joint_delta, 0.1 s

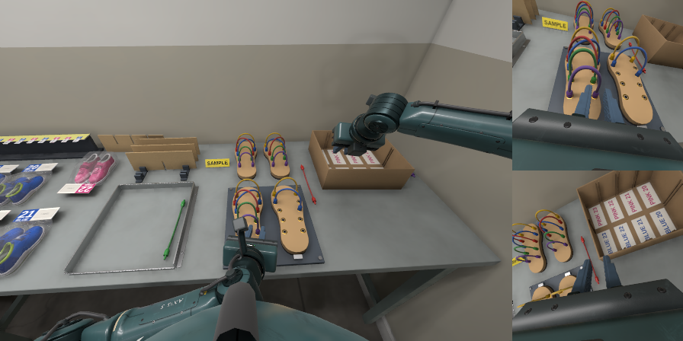R joints 96 57 -99 102 62 -64 -115, 579 -292 198, 57 -5 -82, -19 -98 -7, 22. L joints 24 17 -74 120 -27 -83 -114, 400 -26 78, 85 -19 -49, -21 -98 1, 22. Torso joints 444. Base. Camera 114 -6 540, 75 -5 -66, -7 -100 0

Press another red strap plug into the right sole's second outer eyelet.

R438543500508502615481500 L494543507596506465482500 B500500500
